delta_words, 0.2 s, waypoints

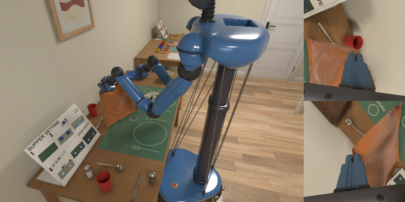R -131 635 1243, -60 75 27, 47 60 -64, 2. L -344 634 1047, -60 76 27, -47 -60 64, 2. Base. Camera 1719, 0 56 83, 100 1 0

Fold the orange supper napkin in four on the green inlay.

R right 1 down 21 near 1 tipleft 1 close 2 L right 1 down 21 near 1 tipleft 1 close 2 B500500500
